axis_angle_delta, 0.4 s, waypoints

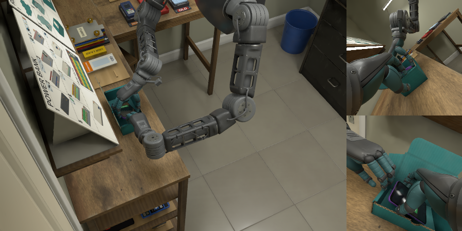R 522 175 861, 18 23 -96, 98 1 18, 66, tips 15 5 125, 24 86 125, 7 85 126, -11 43 56. L 516 255 863, 13 -51 -85, 10 86 -50, 28, tips 15 -25 124, 21 -69 126, 4 -69 126, -13 -69 121. Base. Camera 773 1122 2110, -26 -54 -80, -90 43 0

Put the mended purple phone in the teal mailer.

right position: -0.1 -0.2 -0.4; rotation: -0.70 0.71 -0.10 0.5; gripper: 7.9; thumb: 0.0 -0.6 0.0; index: 0.0 0.7 0.0; middle: -0.1 0.9 -0.1; ring: 0.0 -0.1 0.5
left position: -0.3 0.0 -0.7; rotation: 0.87 0.48 -0.06 1.0; gripper: 1.3; thumb: 0.0 0.0 0.0; index: 0.0 0.3 0.0; middle: 0.0 0.6 -0.1; ring: 0.0 0.0 0.0
base: 0.0 0.0 0.0
